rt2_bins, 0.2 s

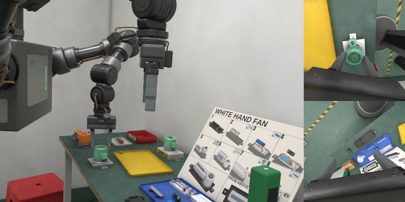R 495 -394 331, 0 0 -100, 0 100 0, 110. L 347 96 75, 0 0 -100, -100 -7 0, 53. Camera 454 -1014 414, 8 99 -13, 100 -7 6

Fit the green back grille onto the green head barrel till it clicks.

0 128 128 128 128 128 128 0 128 128 123 128 128 128 156
